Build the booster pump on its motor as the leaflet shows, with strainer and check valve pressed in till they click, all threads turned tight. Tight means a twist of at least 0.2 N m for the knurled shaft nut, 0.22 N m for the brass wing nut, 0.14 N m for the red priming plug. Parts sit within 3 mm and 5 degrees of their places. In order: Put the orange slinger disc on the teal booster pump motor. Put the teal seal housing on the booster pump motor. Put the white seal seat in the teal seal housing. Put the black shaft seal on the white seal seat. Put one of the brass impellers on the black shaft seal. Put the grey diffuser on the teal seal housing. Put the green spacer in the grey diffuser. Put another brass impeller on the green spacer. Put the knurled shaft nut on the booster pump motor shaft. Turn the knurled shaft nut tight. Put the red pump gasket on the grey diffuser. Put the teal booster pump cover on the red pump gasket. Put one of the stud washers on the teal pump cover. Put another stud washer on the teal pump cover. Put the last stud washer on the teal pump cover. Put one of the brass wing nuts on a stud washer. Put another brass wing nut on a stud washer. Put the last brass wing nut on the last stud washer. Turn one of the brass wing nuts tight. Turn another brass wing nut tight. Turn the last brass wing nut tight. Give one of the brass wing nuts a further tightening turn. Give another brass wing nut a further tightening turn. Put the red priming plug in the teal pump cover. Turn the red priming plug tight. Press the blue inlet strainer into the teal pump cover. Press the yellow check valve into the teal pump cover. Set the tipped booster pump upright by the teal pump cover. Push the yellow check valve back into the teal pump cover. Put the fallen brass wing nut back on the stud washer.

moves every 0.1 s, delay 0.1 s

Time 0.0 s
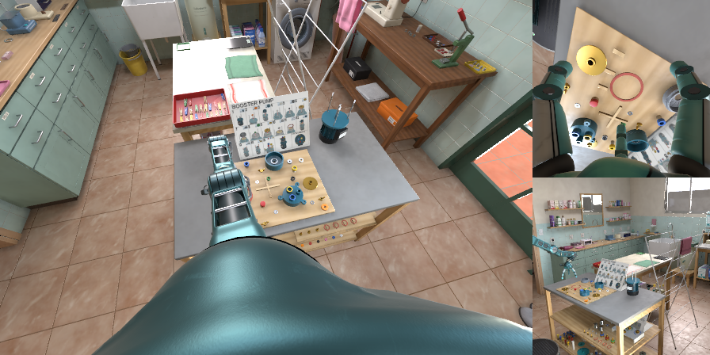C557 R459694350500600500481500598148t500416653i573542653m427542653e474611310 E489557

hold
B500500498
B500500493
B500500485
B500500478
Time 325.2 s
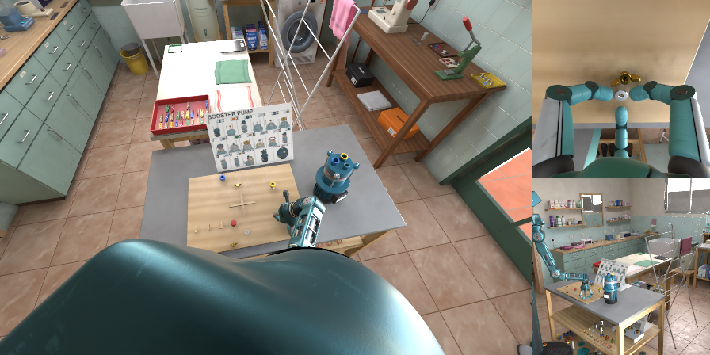C557 R522723328500600500594500465028t500478637i519511637m481511636e514645263 E534557

hold
hold
Rt500506500i496497500m504498500
hold
Rm504498500
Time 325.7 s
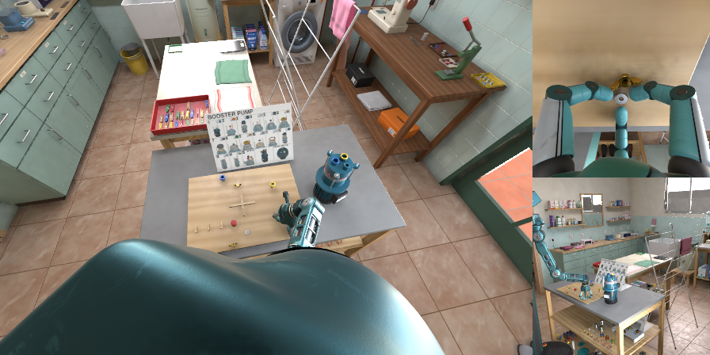C557 R522724328500600500594500465026t500479637i518511637m481511636e515645264 E534557

Rt500504500i496497500m504498500
Rt500503500i496498500m504498500
Rt500503500i496498500m504498500
Rt500499499i499500499m501500499
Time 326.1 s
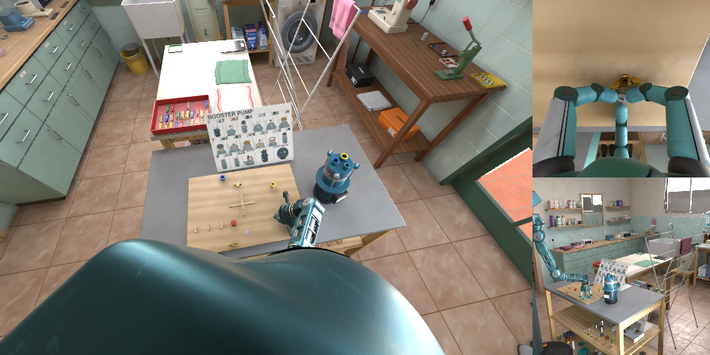C557 R522724328500600500594500465015t500485637i513508637m486508637e515645264 E534557

Rt500501498i497498497m503498497
Rt500502497i495497496m504497496
hold
Rt500503499i496498498m504498498
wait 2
R500494500i496497497
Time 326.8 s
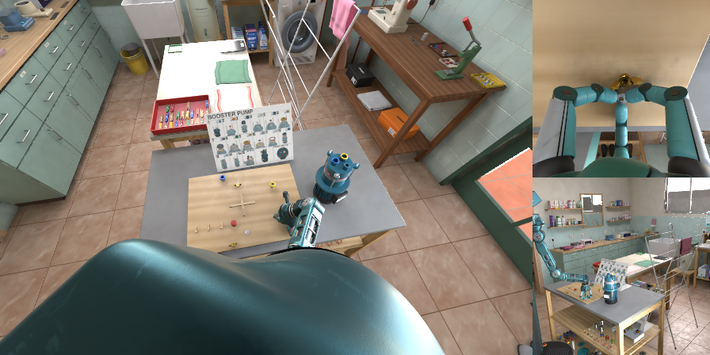C557 R522724328500600500594500465014t500485636i513508636m486508636e515645264 E534557

R501486500
R502476501
R503468501500501500500
R507459503500502500500
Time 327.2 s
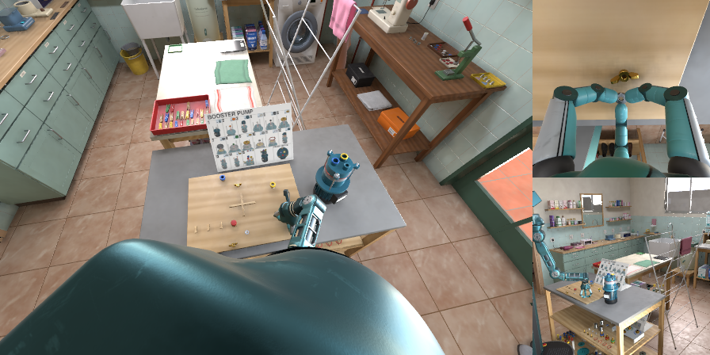C557 R522718328500600500594500465014t500485636i513508636m486508636e514646262 E534557

R512453505500504500500
R518452508500505500500
R522453509499506500500
R525455510499507500500
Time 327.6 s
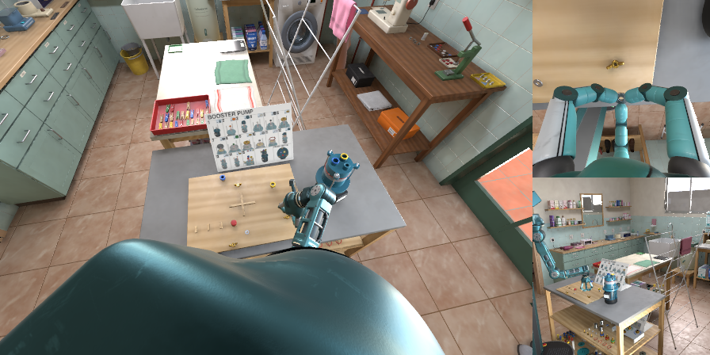C557 R527700330500600501592500461014t500485636i513508636m486508636e515645263 E534557

R528456512500508500500
R530458512500509500500
R532460513499510500500
R533461513499510500500
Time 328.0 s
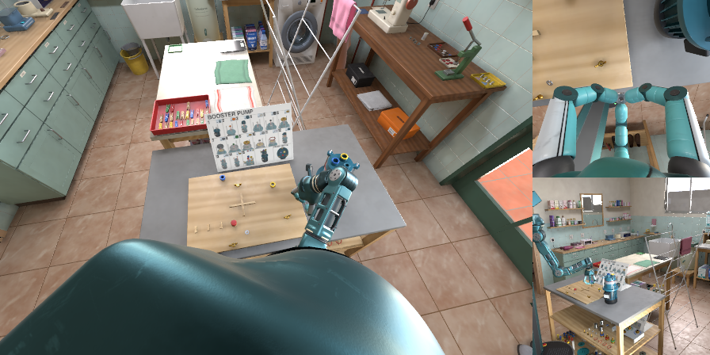C557 R538681334500600501587500450014t500485636i513508636m486508636e522642270 E534557

R534462514500510500500
R534463516500512500500
R535465518500513500500
R536470522500513500500
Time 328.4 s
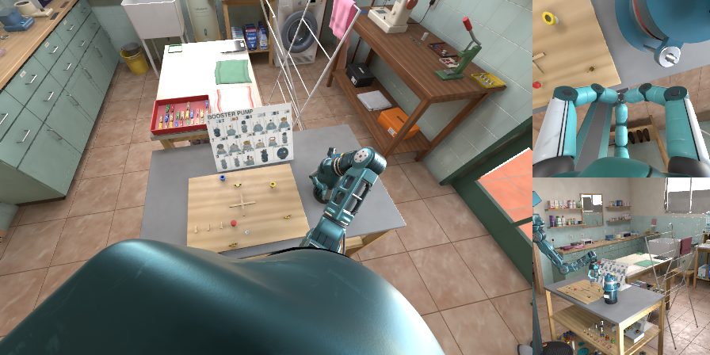C557 R553664340500600500578500437014t500485636i513508636m486508636e532634280 E534557

R538476527500512499500
R539484531500513499500
R541492532500514499500
R540500531501515500500
